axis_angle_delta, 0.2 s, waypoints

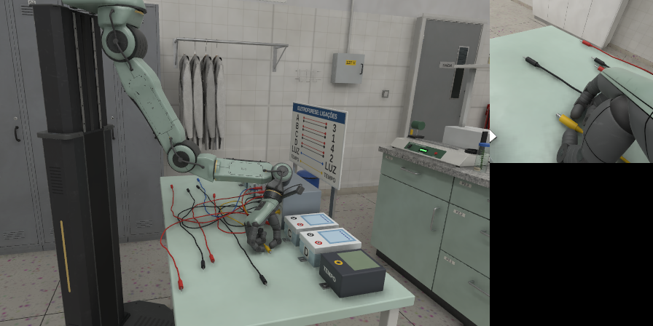R 581 -85 -2, 25 -26 -93, -72 -69 0, 8, tips 22 37 128, 24 76 131, 8 52 89, -13 48 80. Base. Camera 680 -1023 528, -18 95 -25, 98 20 3

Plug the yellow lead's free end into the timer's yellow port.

position: 0.0 0.0 -0.1; rotation: 0.63 0.29 0.72 0.1; gripper: 0.3; thumb: 0.0 0.4 0.1; index: 0.0 -0.5 0.0; middle: 0.0 0.0 0.0; ring: 0.0 0.0 0.0
base: 0.0 0.0 0.0
